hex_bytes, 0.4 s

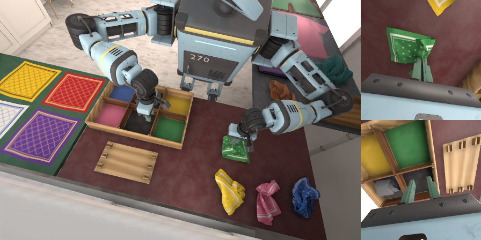R -83 625 387, 1 100 0, -23 0 -97, 30. L 316 702 307, -1 100 0, -98 -1 21, 2. Base. Camera 793, 7 86 51, 100 -9 0

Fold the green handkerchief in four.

800800800800800800BA37FA62A8D780A7F9800F89800800800
